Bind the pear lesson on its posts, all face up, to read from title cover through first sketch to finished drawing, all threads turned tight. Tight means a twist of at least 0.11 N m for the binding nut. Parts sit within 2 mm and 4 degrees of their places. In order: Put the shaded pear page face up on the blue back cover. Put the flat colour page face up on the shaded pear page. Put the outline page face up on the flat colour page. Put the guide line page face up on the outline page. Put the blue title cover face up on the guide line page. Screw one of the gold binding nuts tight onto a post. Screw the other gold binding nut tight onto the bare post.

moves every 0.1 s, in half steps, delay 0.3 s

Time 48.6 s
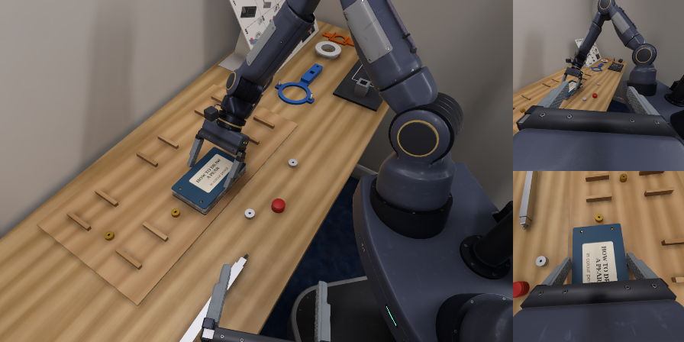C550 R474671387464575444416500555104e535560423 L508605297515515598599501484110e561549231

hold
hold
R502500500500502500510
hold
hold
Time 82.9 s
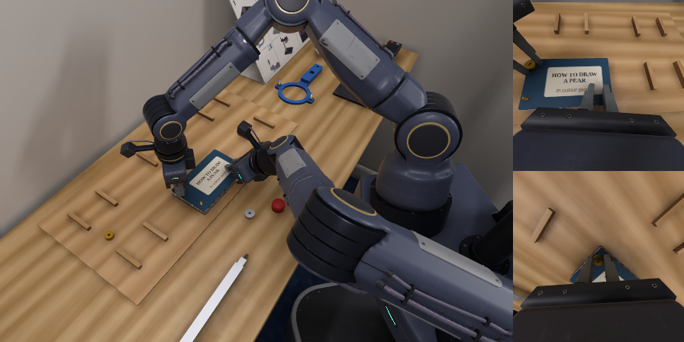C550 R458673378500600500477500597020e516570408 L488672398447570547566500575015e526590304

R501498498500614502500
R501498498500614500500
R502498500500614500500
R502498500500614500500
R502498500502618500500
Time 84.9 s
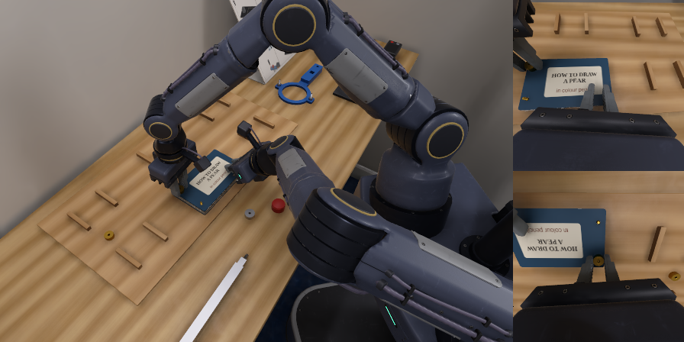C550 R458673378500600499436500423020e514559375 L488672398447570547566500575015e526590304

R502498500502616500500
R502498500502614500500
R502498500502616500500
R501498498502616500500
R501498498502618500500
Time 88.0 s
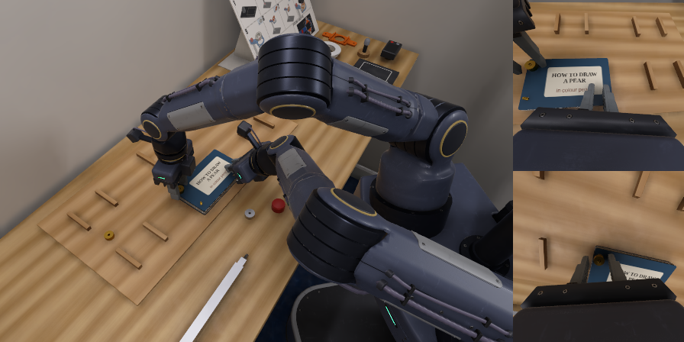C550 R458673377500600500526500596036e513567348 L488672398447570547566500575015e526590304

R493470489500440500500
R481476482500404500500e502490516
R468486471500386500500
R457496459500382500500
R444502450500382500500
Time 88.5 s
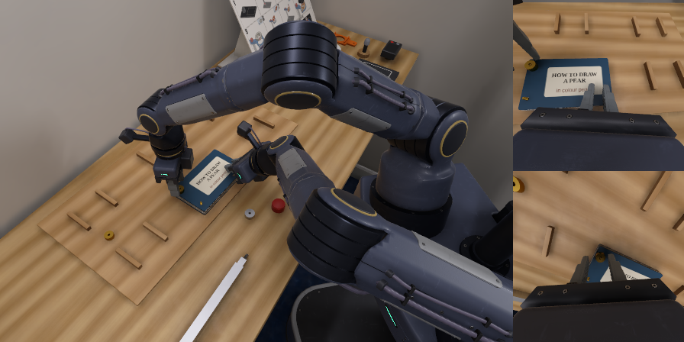C550 R456668376500600500486500599036e515563350 L488672398446570547566500575015e526590304

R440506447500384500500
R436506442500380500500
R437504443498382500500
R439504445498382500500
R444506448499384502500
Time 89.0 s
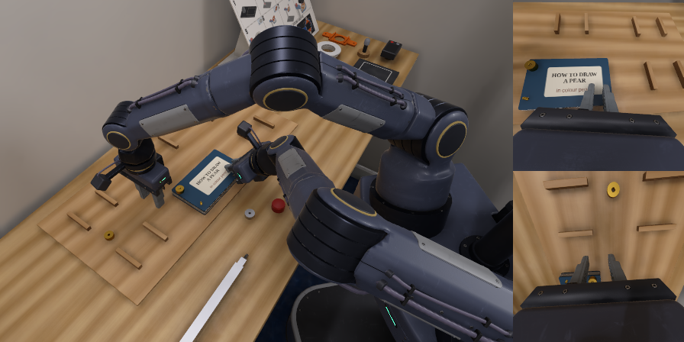C550 R441669363501600500406500534036e509571355 L488672398447570547566500575015e526590304

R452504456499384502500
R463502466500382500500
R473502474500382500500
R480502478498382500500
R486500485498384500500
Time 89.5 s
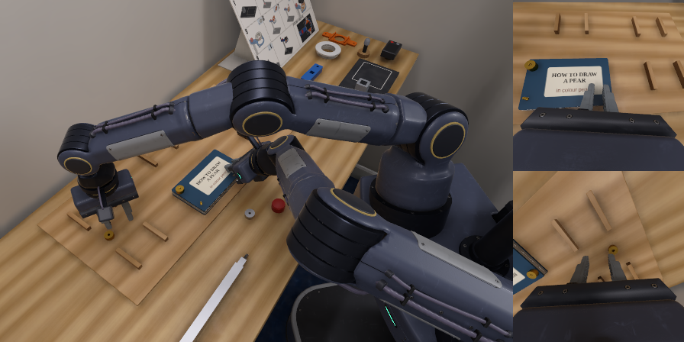C550 R427670352500600500425500434036e502587358 L488672398447570547566500575015e526590304

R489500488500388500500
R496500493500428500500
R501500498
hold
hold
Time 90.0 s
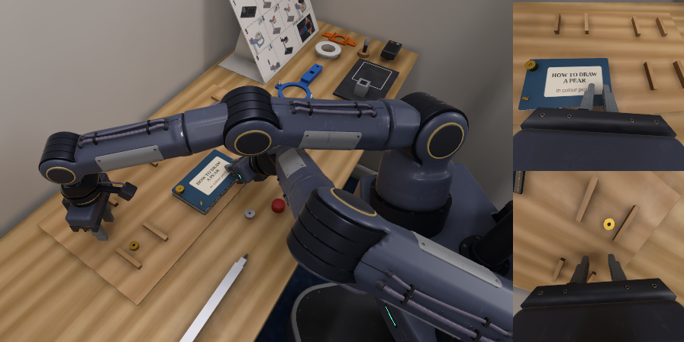C550 R423671348501600500510500401036e499598359 L488672398447570547566500575015e526590304

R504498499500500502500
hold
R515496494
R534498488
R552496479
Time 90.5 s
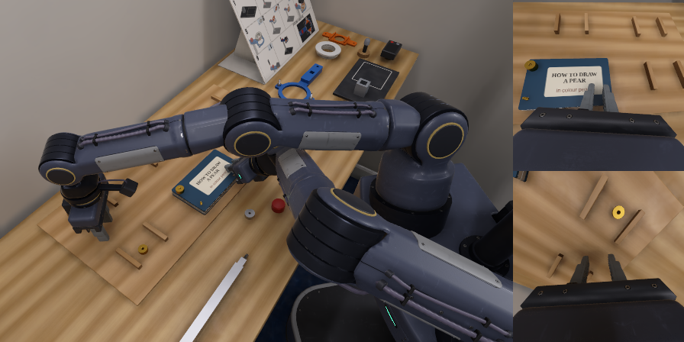C550 R423671348500600500512500401036e499597359 L488672398447570547566500575015e526590304

R573496472
R581496470
R572496474
R549498482
R526500489
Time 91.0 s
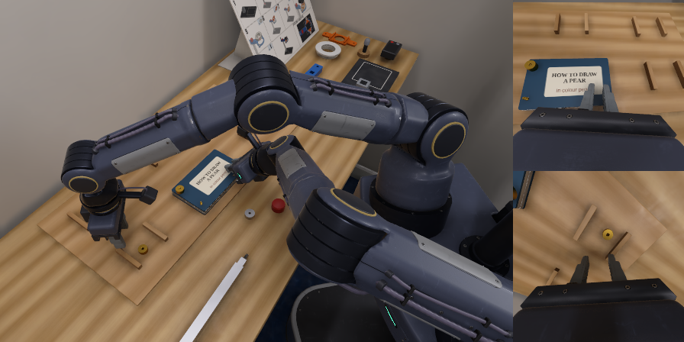C550 R437670342499600500512500401036e506576355 L488672398447570547566500575015e526590304

hold
R504498499
hold
hold
hold
R502500500
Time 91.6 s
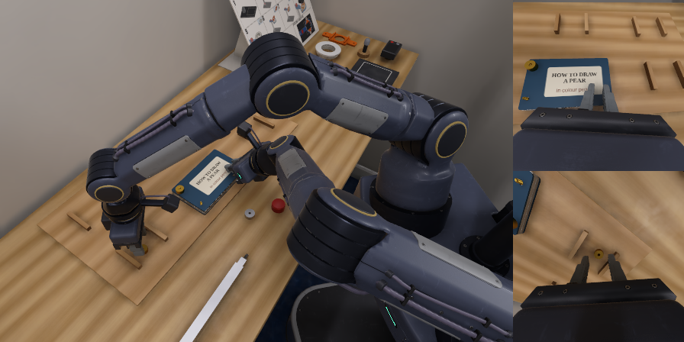C550 R443670340500600500512500401036e509571354 L488672398447570547566500575015e526590304

R501512498
R501524498
R501528498
R502522500
R502516500
R502512500500500500464
hold
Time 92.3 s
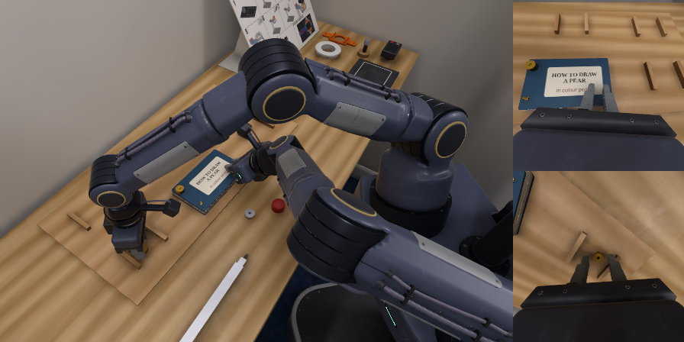C550 R443675340500600500512500401036e508574353 L488672398447570547566500575015e526590304

hold
hold
hold
hold
R502496500
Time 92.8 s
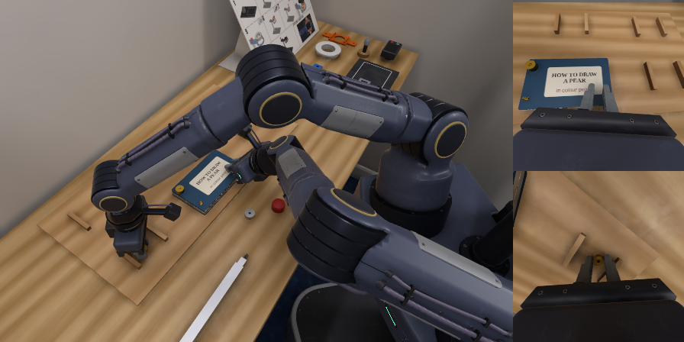C550 R443678340500600500512500401020e507575353 L488672398447570547566500575015e526590304

R502484500500494500500
R502470500500480500500
R504460501500446500500
R512460505500414500500
R528464522500398500500
R548474538500394500500e520450547
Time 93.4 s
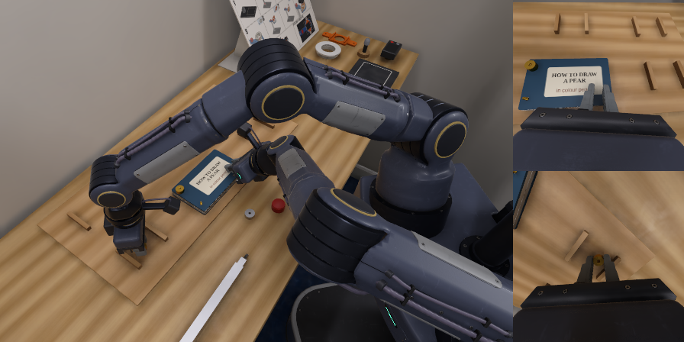C550 R443673340500600500530500404020e508572355 L488672398447570547566500575015e526590304

R561488549500396500500
R569496553500394500500
R572500559500392498500
R569498555500394498500
R569500555500394500500
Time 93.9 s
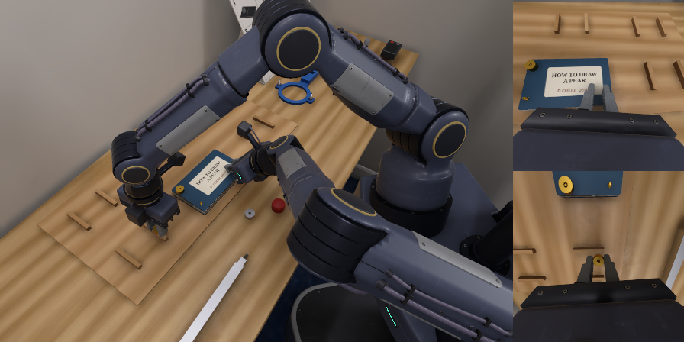C550 R455668350500600500595500469020e514559369 L488672398447570547566500575015e526590304

R566500552500394500500
R556500544500394500500
R545502534500394500500
R533502525500394500500
R525502519500394500500
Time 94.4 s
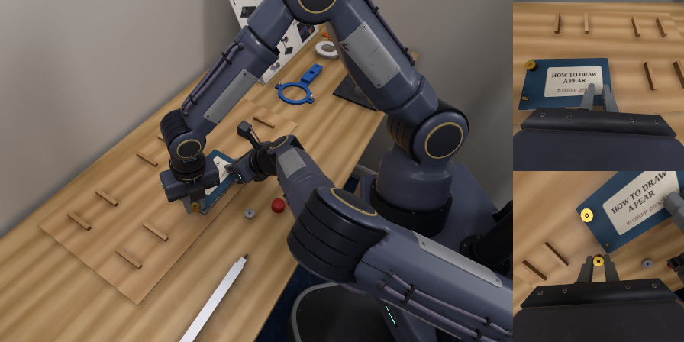C550 R472668364500600500579500562020e521552388 L488672398447570547566500575015e526590304

R520502514500394500500
R515502511500402500500
R510500506500438500500
R504500501500474500500
hold
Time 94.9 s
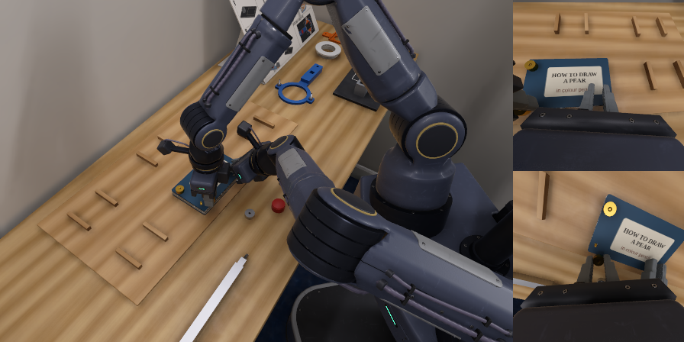C550 R478669369500600500496500600020e524553399 L488672398447570547566500575015e526590304

R501498498
hold
hold
hold
R503498497
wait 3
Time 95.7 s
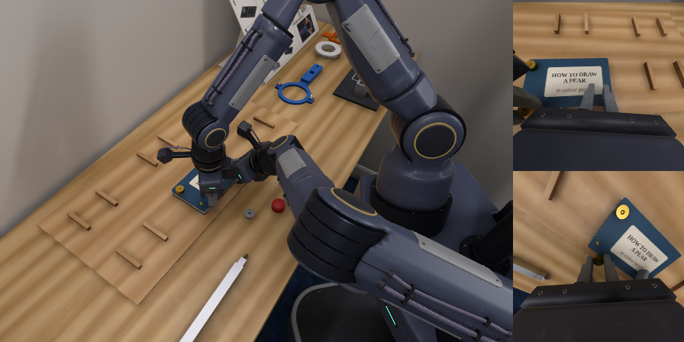C550 R479669369500600500485500599020e524554400 L488672398447570547566500575015e526590304

R485498498
R470500495
R468502495
R479502497
R487502497
R495504497
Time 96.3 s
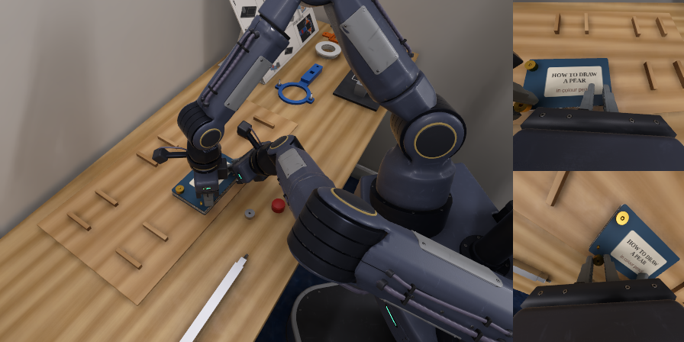C550 R475669369500600500485500599020e522556399 L488672398447570547566500575015e526590304

R500504498
R500506500
R502506500
R502506500
R502504500
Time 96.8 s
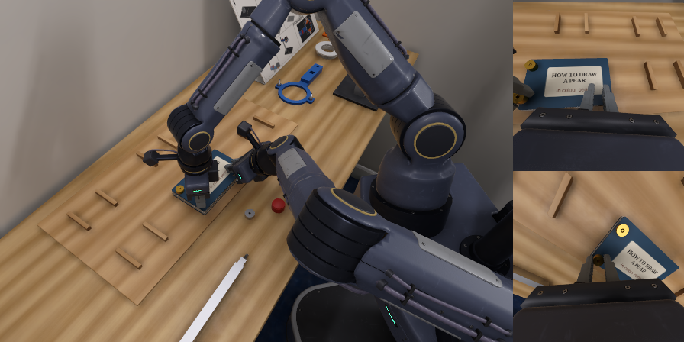C550 R472671369500600500485500599020e520558399 L488672398447570547566500575015e526590304

R502504500
hold
hold
R502502500500548500500
R502502500500594500500e498486466
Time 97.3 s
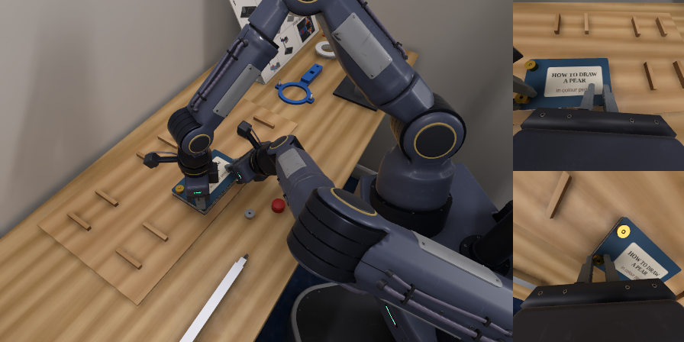C550 R472672369500600500485500599020e519559399 L488672398447570547566500575015e526590304

R502502500502616500500
R502502500502618500500
R504500499502620500500
R504500499502620500500
R504500499502618500500
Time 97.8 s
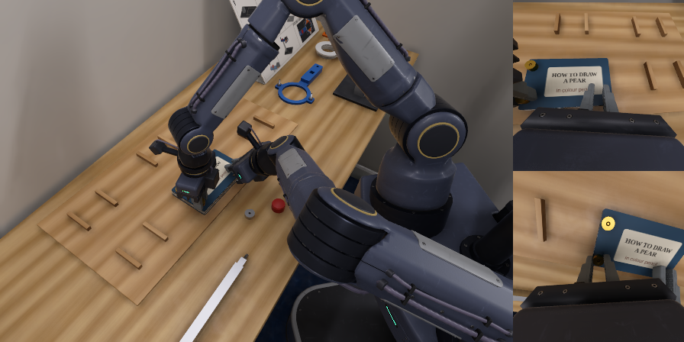C550 R472672369500600500547500588020e519555391 L488672398446570547566500575015e526590304

R504500499502616500500
R504500499502618500500
R504500499502618500500
R504500499500618500500
R504500499500616500500
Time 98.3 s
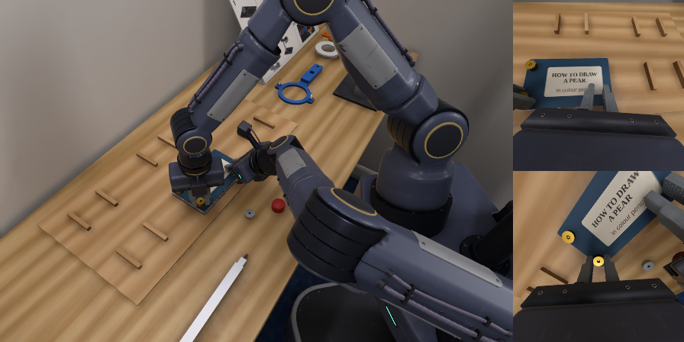C550 R472672369500600500600500501020e520553382 L488672398447570547566500575015e526590304

R504500499500616500500e498500449
R504500499502616500500
R504500499501616498500
R504500499500618500500
R504500499500618500500
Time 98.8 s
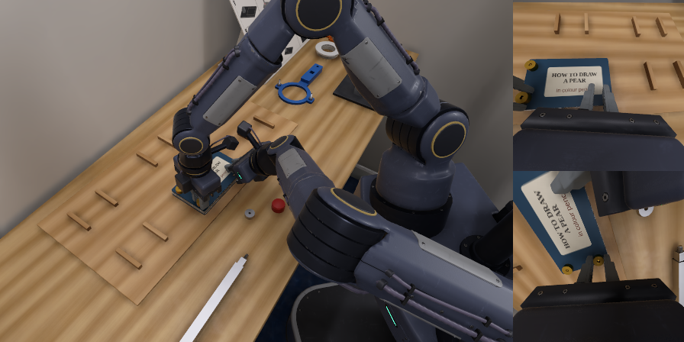C550 R472672369499600500549500413020e520551370 L488672398447570547566500575015e526590304

R504500499500616500500
R504500499500616500500
R502500500500616500500
R502500500500618500500
R502500500502618500500
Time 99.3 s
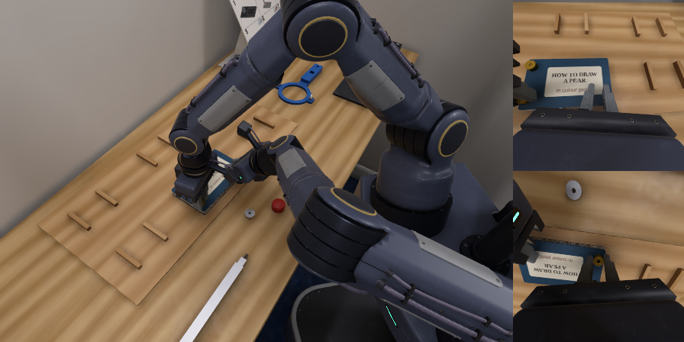C550 R472673369499600500447500415020e520553358 L488672398447570547566500575015e526590304

R502500500502616500500e501526444
R502500500500616500500
R502500500500618500500
R502500500502616500500
R502500500502618500500
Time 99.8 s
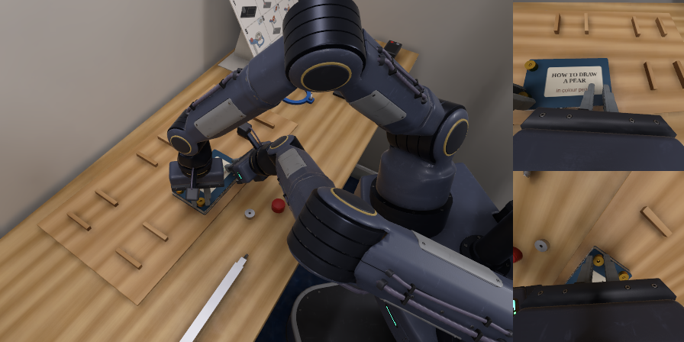C550 R472673369500600500400500506020e521557345 L488672398447570547566500575015e526590304

R502500500500620500500
R502500500500618500500e501536454
R502500500502618500500
R502500500502616500500
R502500500502608500500
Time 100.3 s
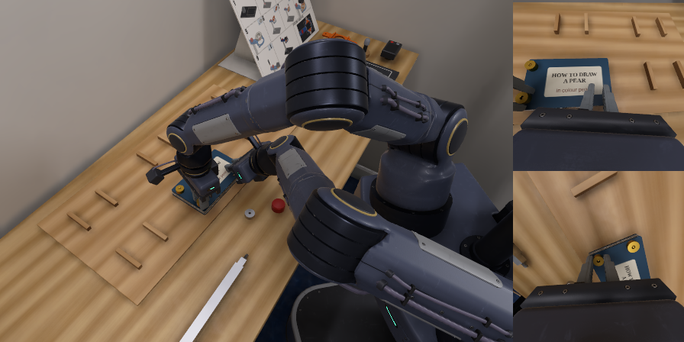C550 R472673369500600499458501591020e522564334 L488672398447570547566500575015e526590304

R502500500502572500500
hold
hold
hold
R502500500500500502510
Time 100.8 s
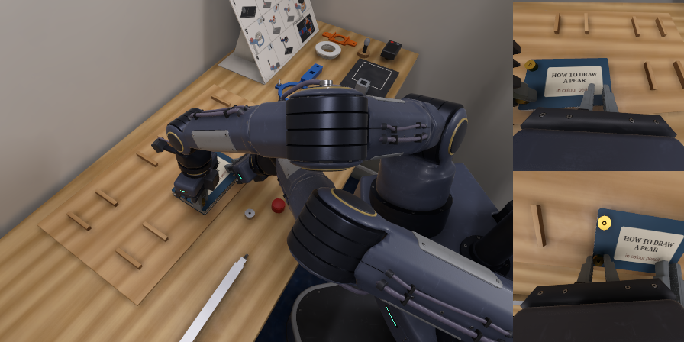C550 R472673369500600500539500592020e522570327 L488672398447570547566500575015e526590304

R502500500500500502508
hold
hold
hold
hold
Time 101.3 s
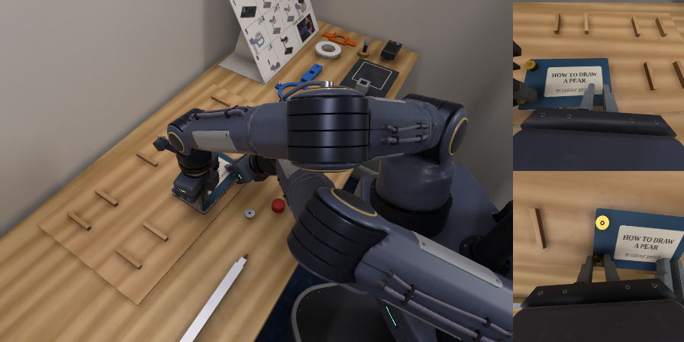C550 R472673369500600500540500592030e522570327 L488672398447570547566500575015e526590304

R501498498500474500500
R501498498500428500500
R502498500500394500500e496478526
R502498500500382500500
R502498500500382500500
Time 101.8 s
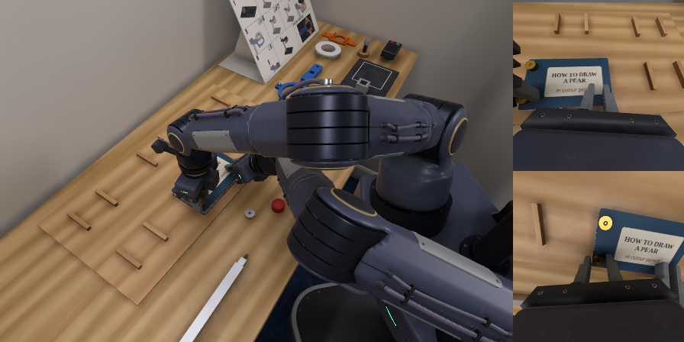C550 R472673369500600500518500598028e522568329 L488672398447570547566500575015e526590304

R502496500500382500500
R502496500500380500500
R502496500500380500500
R501498498500380500500
R502498500500382500500e496482542
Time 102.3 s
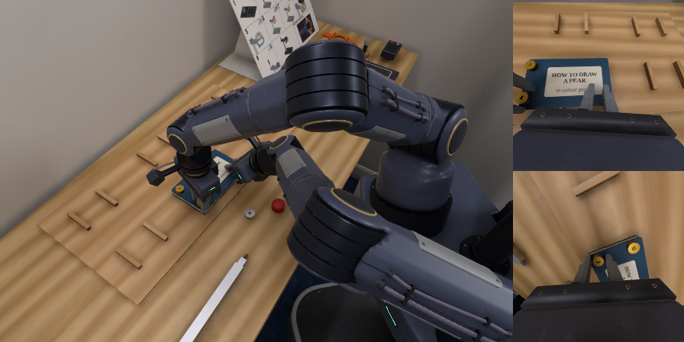C550 R472673369500600500422500562028e521560339 L488672398447570547566500575015e526590304

R502498500500380500500
R504498499500382498500
R503496497500384500500
R501496498500380500500
R502498500500380500500
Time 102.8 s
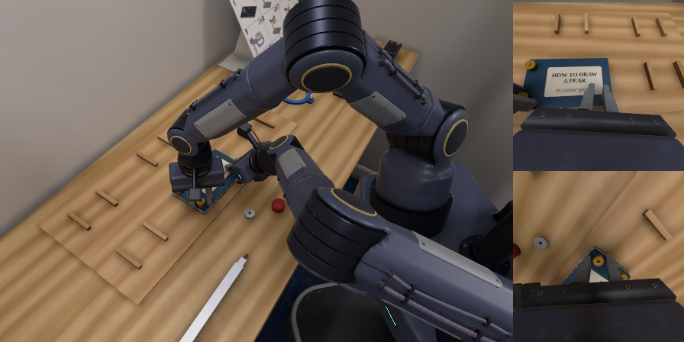C550 R472673369500600500408500460028e521555351 L488672398447570547566500575015e526590304

R502500500500380498500
R502498500500382500500
R501498498498382500500e496498542
R503498497500384500500
R502498500500382500500
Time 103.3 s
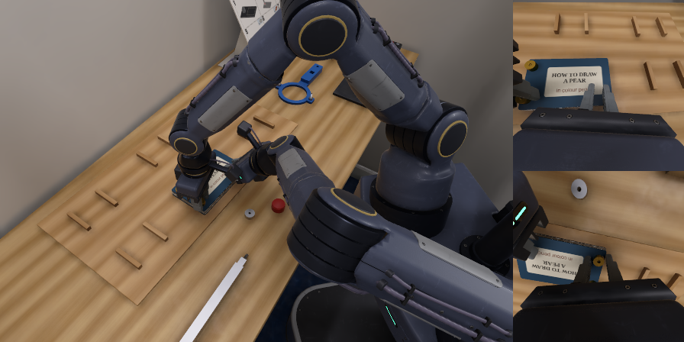C550 R472673369500600500494500400028e520552365 L488672398447570547566500575015e526590304

R502498500500382500500
R502498500500384500500
R501498498500380500500
R502498500500380500500
R502498500500382500500
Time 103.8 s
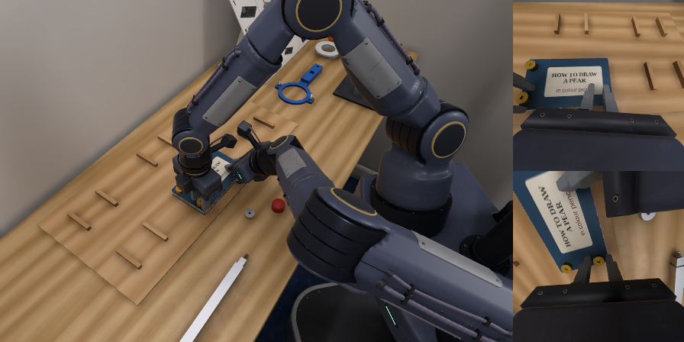C550 R472672369500600500584500446028e520552376 L488672398447570547566500575015e526590304

R504498499500382500500
R501498498500384500500
R501498498500380500500
R502500500500382500500e497514532
R502500500500380500500
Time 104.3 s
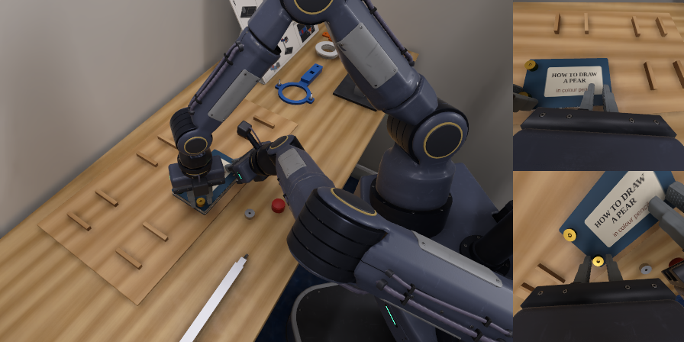C550 R472672369500600500587500550028e520554388 L488672398447570547566500575015e526590304

R501498498500380500500
R501498498500380498500
R504498499500408498473
R502498500498454500500
hold
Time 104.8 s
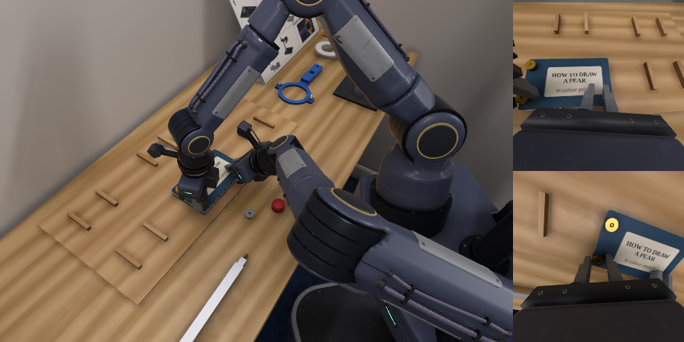C550 R472672369500600500496500600028e519558397 L488672398447570547566500575015e526590304

hold
hold
hold
R502498500500528500500
R502498500500576500500
R502498500500610500500
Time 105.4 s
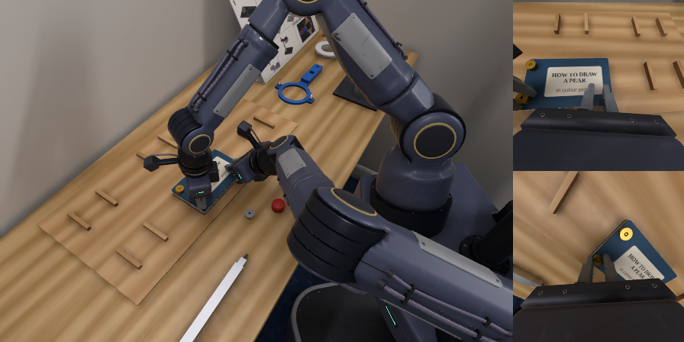C550 R472672369500600500476500597019e519559399 L488672398447570547566500575015e526590304

R502498500502620500500
R502498500502624500500
R502498500502622500500e499486455
R504498499502624500500
R504498499502622500500
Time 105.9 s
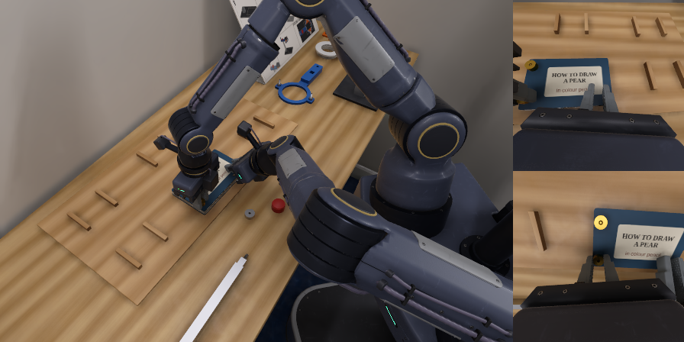C550 R472672369500600499561500579019e519556392 L488672398447570547566500575015e526590304

R504498499502626500500
R504498499502624500500
R504498499502624500500
R504498499502624500500
R504498499502622500500e499498447
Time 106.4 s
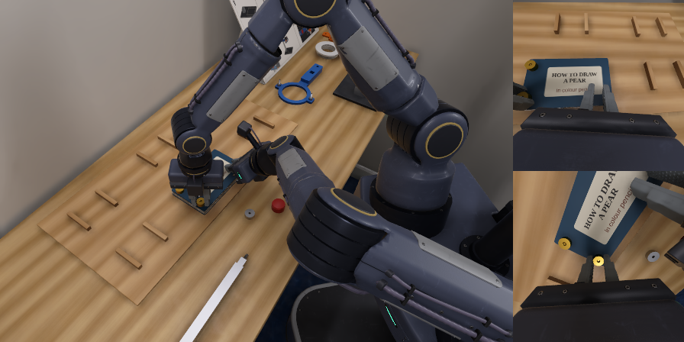C550 R472672369500600499598500479019e520552381 L488672398447570547566500575015e526590304

R502498500502622500500
R502498500500620500500
R502498500500622500500
R502498500500626500500
R502498500500624500500
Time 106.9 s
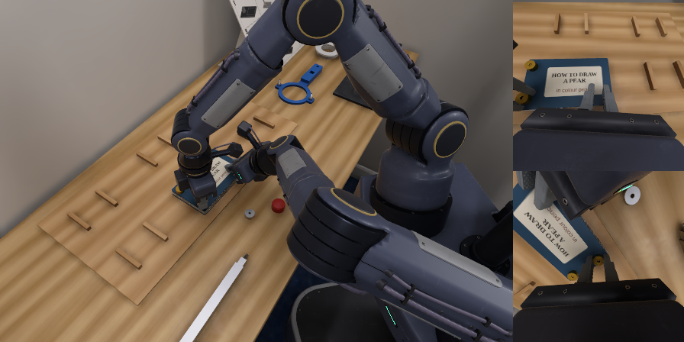C550 R472673369500600500524500403019e520552368 L488672398447570547566500575015e526590304

R502498500500622500500
R502498500500624500500e500516442
R502498500502624500500
R501498498502622500500
R501498498502622500500
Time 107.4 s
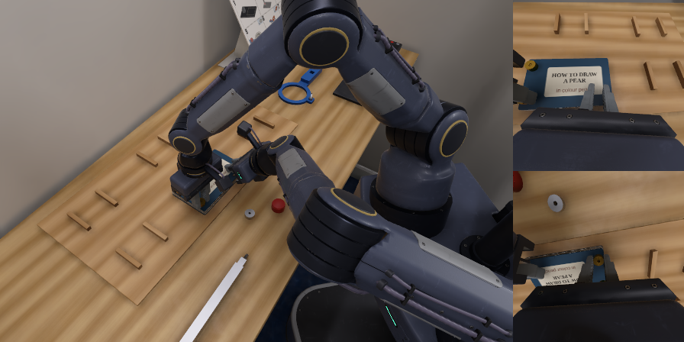C550 R472673369500600500422500438019e521554355 L488672398447570547566500575015e526590304

R501498498500622500500
R502498500500624500500
R502498500502620500500
R502498500502624500500
R501498498502624500500e502536450
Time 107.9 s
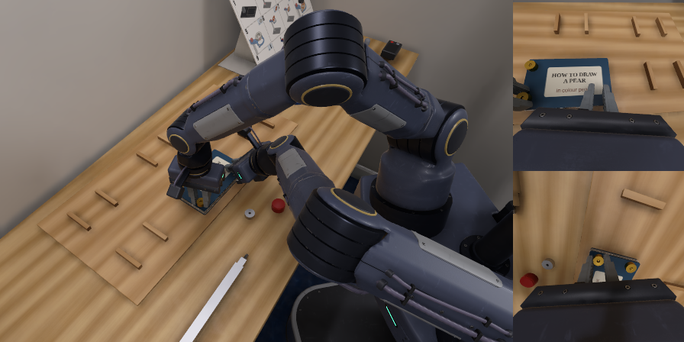C550 R472673369500600499410500543019e521559342 L488672398447570547566500575015e526590304

R501498498502594500500
R501498498500548500500
hold
hold
R502498500500498502510
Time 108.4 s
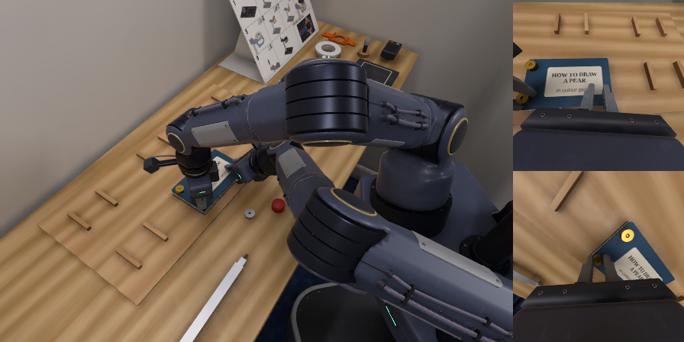C550 R472673369500600500476500597019e522565333 L488672398447570547566500575015e526590304

R502498500500498502508
hold
R502498500500500500500
hold
hold
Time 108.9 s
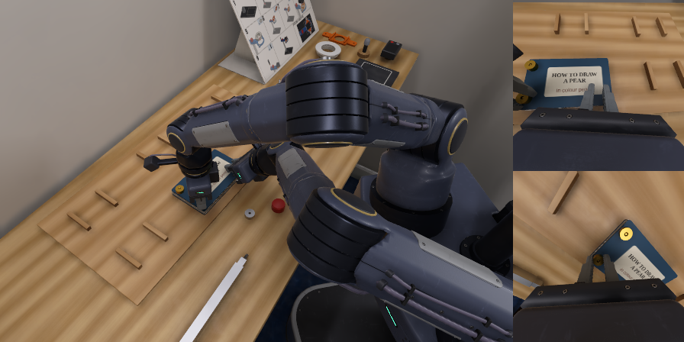C550 R472673369500600500476500597027e522565333 L488672398447570547566500575015e526590304

R504498499500492500500
R504498499500450500500
R502498500500406500500
R500498500500380500500e497476538
R502498500500378500500
R501498498500376500500
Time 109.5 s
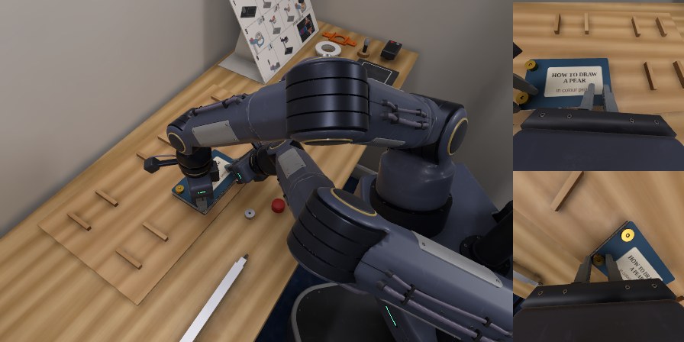C550 R472673369500600500453500588027e521562336 L488672398447570547566500575015e526590304

R502498500500376500500
R502498500500378500500
R502498500500376500500
R501498498498378500500
R501498498498380500500e495488547
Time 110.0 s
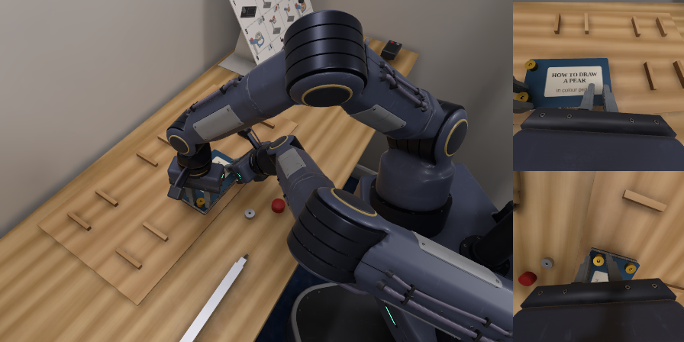C550 R472673369500600500400500497027e521556348 L488672398447570547566500575015e526590304

R502498500500376500500
R504498499500376500500
R502498500500376500500
R502498500500378500500
R501498498500376500500
